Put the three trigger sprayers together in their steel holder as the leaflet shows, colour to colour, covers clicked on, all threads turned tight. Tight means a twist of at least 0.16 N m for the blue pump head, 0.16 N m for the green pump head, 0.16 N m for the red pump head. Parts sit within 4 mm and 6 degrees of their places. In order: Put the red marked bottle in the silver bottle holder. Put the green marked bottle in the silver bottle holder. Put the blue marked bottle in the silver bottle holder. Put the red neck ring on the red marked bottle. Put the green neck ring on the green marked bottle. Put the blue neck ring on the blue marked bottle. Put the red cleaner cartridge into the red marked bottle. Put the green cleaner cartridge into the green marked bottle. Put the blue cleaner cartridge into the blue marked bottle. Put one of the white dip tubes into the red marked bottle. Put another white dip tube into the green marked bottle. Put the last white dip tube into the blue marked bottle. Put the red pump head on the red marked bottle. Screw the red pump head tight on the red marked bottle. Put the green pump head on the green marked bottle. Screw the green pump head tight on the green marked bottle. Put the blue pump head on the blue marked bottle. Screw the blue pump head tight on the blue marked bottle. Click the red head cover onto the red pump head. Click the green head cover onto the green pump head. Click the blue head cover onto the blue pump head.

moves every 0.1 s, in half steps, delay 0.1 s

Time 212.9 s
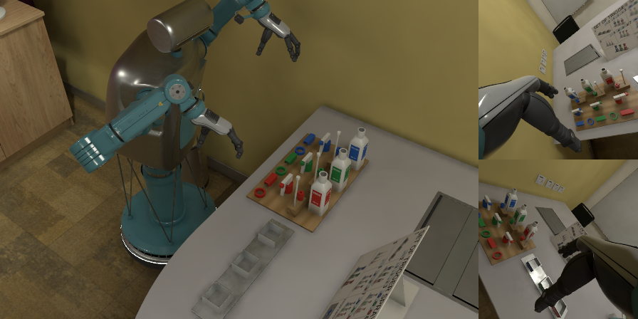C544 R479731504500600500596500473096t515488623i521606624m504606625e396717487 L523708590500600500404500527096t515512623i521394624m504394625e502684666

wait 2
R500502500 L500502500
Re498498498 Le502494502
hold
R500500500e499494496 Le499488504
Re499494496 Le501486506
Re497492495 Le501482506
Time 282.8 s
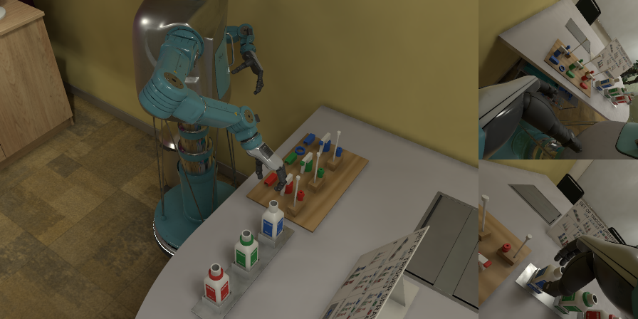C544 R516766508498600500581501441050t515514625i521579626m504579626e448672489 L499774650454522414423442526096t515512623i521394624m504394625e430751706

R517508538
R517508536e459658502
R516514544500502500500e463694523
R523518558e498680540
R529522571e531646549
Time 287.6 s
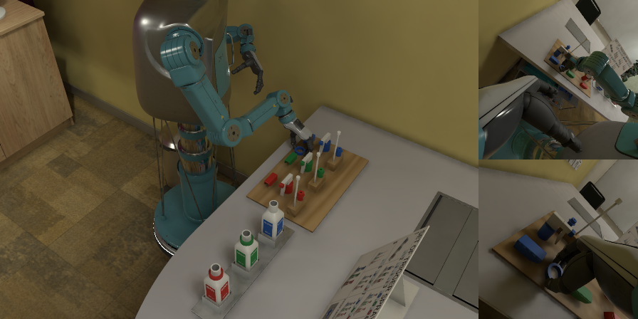C544 R551814595500600500581500441033t515522624i521569625m504570625e481759556 L499774650454522414423442526096t515512623i521394624m504394625e430751706

hold
hold
R500490500
R498474498
R495454487
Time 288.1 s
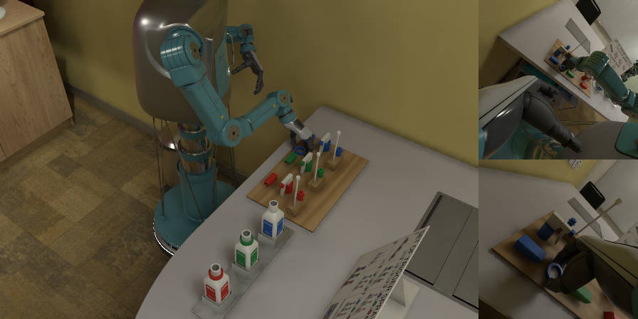C544 R551813595500600500581500441033t515522624i521569625m504570625e481759556 L499774650454522414423442526096t515512623i521394624m504394625e430751706

R487440473e497494463
R475434450500498500500
R465436430500496500500
R457444418500494502500
R456450414500492502500
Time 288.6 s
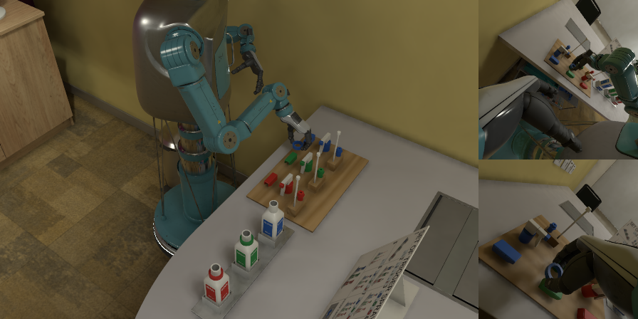C544 R546798585501600500581500442033t515522624i521569625m504570625e477758544 L499774650454522414423442526096t515512623i521394624m504394625e430751706

R457452410500490500500e456472405
R455452409500490500500e454464403
R455454409500492502500e452456407
R457456410500492502500e448446412
R462458407500492500500e443430411
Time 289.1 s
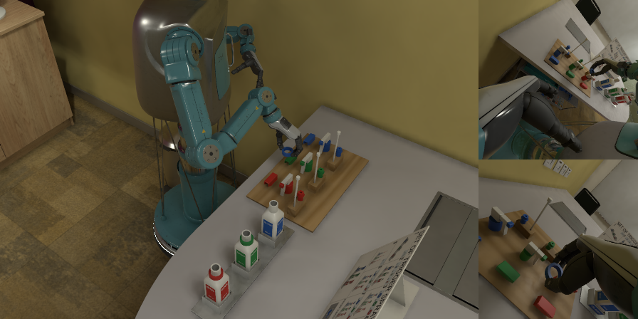C544 R534785561500600500586500449033t515522624i521569625m504570625e465750519 L499774650454522414423442526096t515512623i521394624m504394625e430751706

R466462403500492500500e441414410
R471466400498492500500
R474470397498492502500
R478472396500492502500
R483476392500492500500
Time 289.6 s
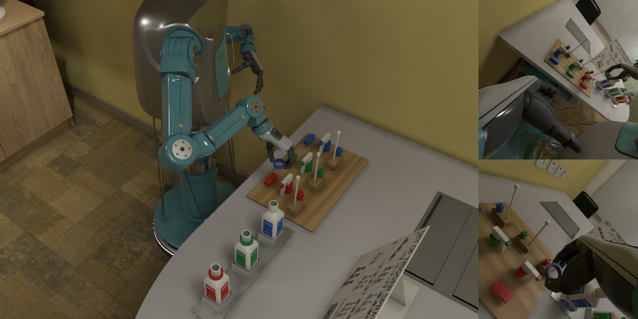C544 R525775535500600500590500456033t515522624i521569625m504570625e449726496 L499774650454522414423442526096t515512623i521394624m504394625e430751706

R487478393500492500500
R486478395500492500500e507304485
R487478393500492500500e513332507
R485482395
R487494412500498500500
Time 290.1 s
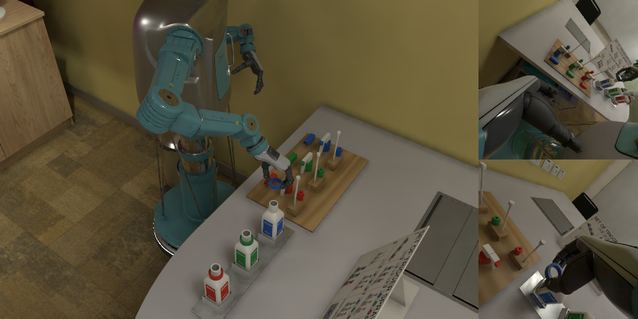C544 R521769507500600500593500463033t515522624i521569625m504570625e445679488 L499774650454522414423442526096t515512623i521394624m504394625e430751706

R491506435
R495510464
R498508487
hold
hold
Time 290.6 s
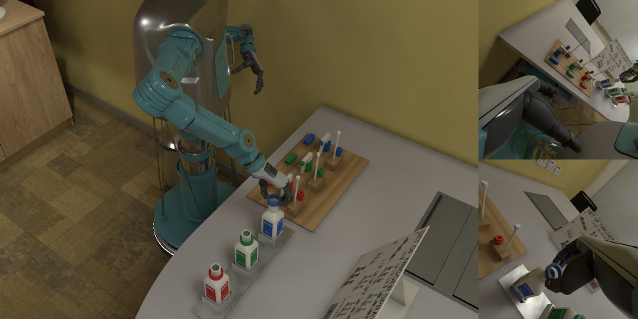C544 R519770492500600500593500464033t515522624i521569625m504570625e444672490 L499774650454522414423442526096t515512623i521394624m504394625e430751706

hold
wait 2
R500506502
R502510502
R502512500
R500510500
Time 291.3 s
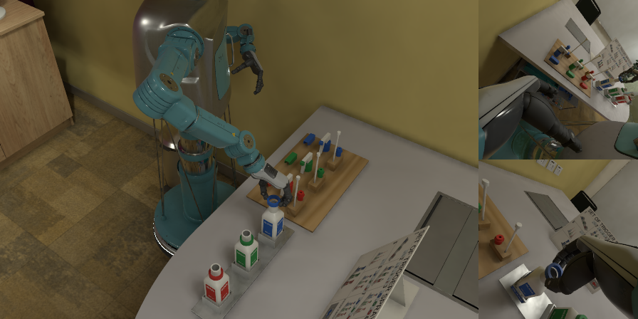C544 R519771493500600500593500464033t515522624i521569625m504570625e444673489 L499774650454522414423442526096t515512623i521394624m504394625e430751706

R500510500
R500508500
R500506500
hold
hold
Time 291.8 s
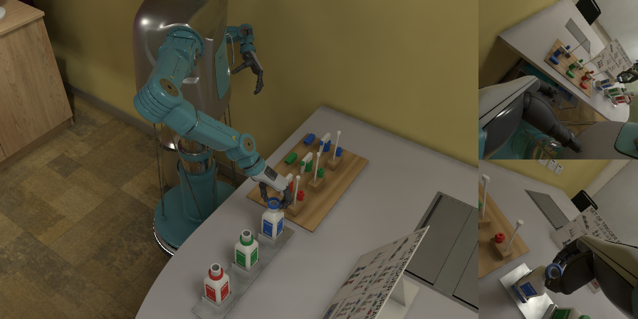C544 R519773493500600500593500464033t515522624i521569625m504570625e444676489 L499774650454522414423442526096t515512623i521394624m504394625e430751706

hold
hold
R500510500
R500520500
R500528500
R500528498
